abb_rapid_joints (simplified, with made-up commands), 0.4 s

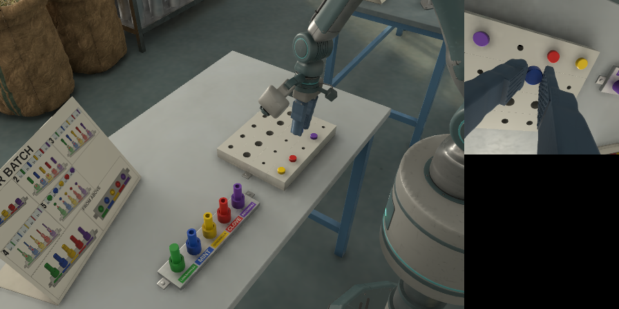R joints 17 28 126 19 28 -19, 453 -87 122, 4 15 -99, 25 96 16, 19. Torso joints 269. Base. Camera 220 849 929, 31 -66 -68, -92 -40 -4
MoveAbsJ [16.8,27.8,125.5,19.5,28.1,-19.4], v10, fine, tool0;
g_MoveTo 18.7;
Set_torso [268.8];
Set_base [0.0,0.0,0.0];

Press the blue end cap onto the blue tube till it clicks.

MoveAbsJ [3.6,29.1,123.0,21.8,27.3,-8.4], v300, fine, tool0;
g_MoveTo 10.0;
Set_base [0.1,0.1,0.0];
